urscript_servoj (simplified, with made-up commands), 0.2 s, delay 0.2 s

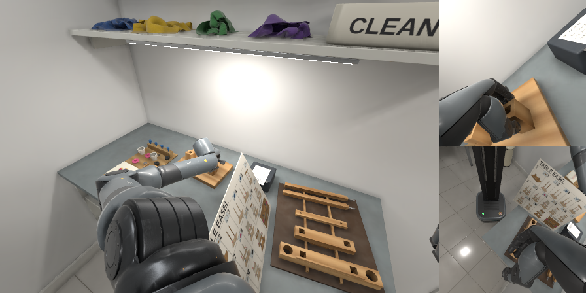R joints 93 28 -68 85 98 -97 -62, 555 35 345, 41 -41 -81, -62 53 -58, 31, tips 17 23 123, 26 70 125, 6 70 125, -15 70 121. L joints -32 58 16 86 31 -42 42, 319 760 77, -7 14 -99, -68 -73 -6, 34, tips 12 -25 123, 26 -73 125, 6 -78 125, -14 -66 121. Torso joints 692. Base. Head 68 35. Camera 84 84 703, 30 76 -58, 93 -37 0
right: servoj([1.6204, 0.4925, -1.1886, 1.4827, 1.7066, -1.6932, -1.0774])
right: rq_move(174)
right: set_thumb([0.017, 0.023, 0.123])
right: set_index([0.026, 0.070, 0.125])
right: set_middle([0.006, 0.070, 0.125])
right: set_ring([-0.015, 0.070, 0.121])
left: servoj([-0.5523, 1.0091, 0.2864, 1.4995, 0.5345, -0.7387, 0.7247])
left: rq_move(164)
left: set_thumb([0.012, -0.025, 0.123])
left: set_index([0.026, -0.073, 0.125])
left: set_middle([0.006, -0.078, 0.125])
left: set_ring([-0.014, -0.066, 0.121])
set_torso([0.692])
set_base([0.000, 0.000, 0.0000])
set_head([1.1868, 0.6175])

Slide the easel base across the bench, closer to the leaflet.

right: servoj([1.6189, 0.4997, -1.1868, 1.4930, 1.7074, -1.6926, -1.0744])
right: rq_move(173)
right: set_ring([-0.014, 0.070, 0.121])
left: servoj([-0.6439, 0.9345, 0.3380, 1.6288, 0.4518, -0.8034, 0.8145])
left: rq_move(204)
left: set_thumb([0.030, -0.068, 0.102])
left: set_index([0.023, -0.043, 0.114])
left: set_middle([0.006, -0.055, 0.118])
set_base([0.000, 0.000, -0.0001])
set_head([1.1857, 0.6175])
